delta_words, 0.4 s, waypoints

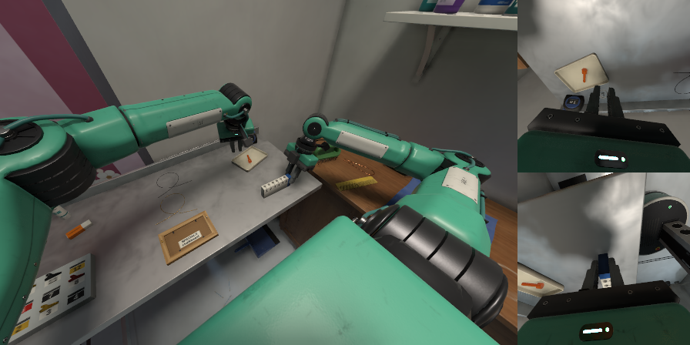R 116 472 444, -29 94 -17, 53 1 -85, 20. L -83 389 517, -9 95 29, -96 0 -28, 15. Camera 507, 0 71 71, 100 0 0

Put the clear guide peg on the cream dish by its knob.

R right 0 tipaway 0 close 20 L right 3 down 45 away 34 tipaway 16 cw 18 tipleft 2 close 15
